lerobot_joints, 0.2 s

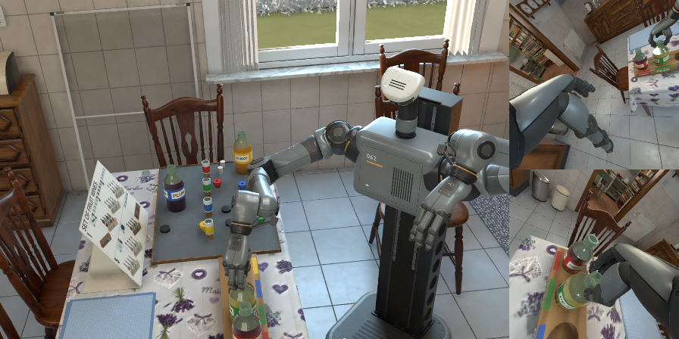R joints 54 47 -39 96 55 -73 25, 683 -143 194, 1 1 -100, 92 39 1, 31, tips 16 23 123, 26 70 125, 6 70 125, -14 43 56. L joints 56 114 -15 123 114 -78 32, 461 298 458, 1 -1 -100, -99 17 -1, 96, tips 17 13 122, 29 -106 123, 6 -107 125, -18 -107 121. Torso joints 587. Base. Camera 1533 725 1321, -62 -58 -53, -66 75 -4
{"right_j1.pos": 53.6, "right_j2.pos": 47.0, "right_j3.pos": -38.7, "right_j4.pos": 95.7, "right_j5.pos": 55.4, "right_j6.pos": -72.9, "right_j7.pos": 24.7, "right_grip.pos": 32, "right_thumb_x.pos": 16.2, "right_thumb_y.pos": 22.8, "right_thumb_z.pos": 122.9, "right_index_x.pos": 25.6, "right_index_y.pos": 70.0, "right_index_z.pos": 124.6, "right_middle_x.pos": 5.6, "right_middle_y.pos": 69.7, "right_middle_z.pos": 124.6, "right_ring_x.pos": -13.6, "right_ring_y.pos": 43.3, "right_ring_z.pos": 56.0, "left_j1.pos": 55.5, "left_j2.pos": 114.3, "left_j3.pos": -14.6, "left_j4.pos": 122.6, "left_j5.pos": 113.8, "left_j6.pos": -77.6, "left_j7.pos": 31.6, "left_grip.pos": 100, "left_thumb_x.pos": 16.9, "left_thumb_y.pos": 12.7, "left_thumb_z.pos": 122.0, "left_index_x.pos": 29.1, "left_index_y.pos": -106.0, "left_index_z.pos": 123.5, "left_middle_x.pos": 5.6, "left_middle_y.pos": -106.9, "left_middle_z.pos": 124.6, "left_ring_x.pos": -18.0, "left_ring_y.pos": -107.0, "left_ring_z.pos": 121.0, "t1.pos": 587.4, "forward.pos": 0.0, "left.pos": 0.0, "turn_left.pos": 0.0}

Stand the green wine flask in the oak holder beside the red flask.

{"right_j1.pos": 55.3, "right_j2.pos": 47.3, "right_j3.pos": -37.7, "right_j4.pos": 95.9, "right_j5.pos": 56.7, "right_j6.pos": -74.9, "right_j7.pos": 24.7, "right_grip.pos": 49, "right_thumb_x.pos": 16.1, "right_thumb_y.pos": 13.3, "right_thumb_z.pos": 123.0, "right_index_x.pos": 26.6, "right_index_y.pos": 80.5, "right_index_z.pos": 124.7, "right_middle_x.pos": 5.6, "right_middle_y.pos": 81.2, "right_middle_z.pos": 124.2, "right_ring_x.pos": -13.6, "right_ring_y.pos": 41.8, "right_ring_z.pos": 60.5, "left_j1.pos": 55.6, "left_j2.pos": 114.4, "left_j3.pos": -14.7, "left_j4.pos": 122.6, "left_j5.pos": 113.9, "left_j6.pos": -77.6, "left_j7.pos": 31.5, "left_grip.pos": 100, "left_thumb_x.pos": 16.9, "left_thumb_y.pos": 12.7, "left_thumb_z.pos": 122.0, "left_index_x.pos": 29.1, "left_index_y.pos": -106.0, "left_index_z.pos": 123.5, "left_middle_x.pos": 5.6, "left_middle_y.pos": -106.9, "left_middle_z.pos": 124.6, "left_ring_x.pos": -18.0, "left_ring_y.pos": -107.0, "left_ring_z.pos": 121.0, "t1.pos": 587.5, "forward.pos": 0.0, "left.pos": 0.0, "turn_left.pos": 0.0}
